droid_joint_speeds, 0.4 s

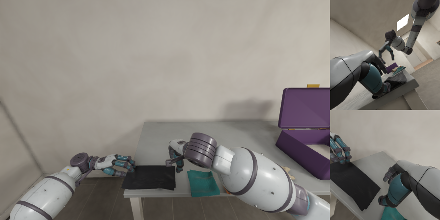R joints 79 40 -54 129 30 -88 54, 659 -51 928, 14 4 -99, 96 23 15, 55, tips 21 20 153, 30 96 154, 6 96 155. L joints 53 40 -22 84 -45 77 94, 673 189 845, 0 -82 -58, 1 58 -82, 36, tips 22 -31 152, 30 -86 154, 6 -89 154. Torso joints 404. Base. Head 0 24. Camera 239 0 1389, 91 0 -41, 0 -100 0

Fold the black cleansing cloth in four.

[0.00, 0.00, 0.00, 0.00, 0.00, 0.00, 0.00, 0.53, 0.000, 0.000, 0.000, 0.000, 0.000, 0.000, 0.000, 0.000, 0.000, 0.00, 0.00, 0.00, -0.01, 0.00, 0.00, -0.01, 0.79, 0.000, -0.017, 0.000, 0.000, 0.017, 0.000, 0.000, 0.015, -0.001, 0.000, 0.000, 0.000, 0.000, 0.00, 0.00]
